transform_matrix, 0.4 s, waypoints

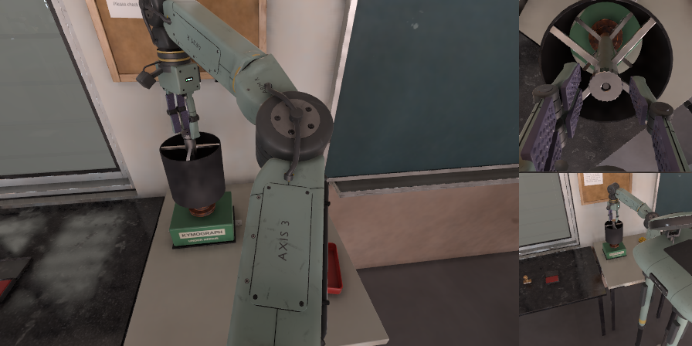R 813 -22 353, 0 0 -100, -87 -50 0, 46. Base. Camera 240 -26 614, 77 -24 -59, -30 -95 0
matrix: 0.496 -0.868 -0.001 0.813 -0.868 -0.496 0.004 -0.022 -0.004 -0.001 -1.000 0.353; gripper: 0.046
base: 0.000 0.000 0.000

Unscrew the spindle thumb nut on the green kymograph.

matrix: 0.498 -0.867 0.000 0.813 -0.867 -0.498 0.004 -0.022 -0.003 -0.002 -1.000 0.346
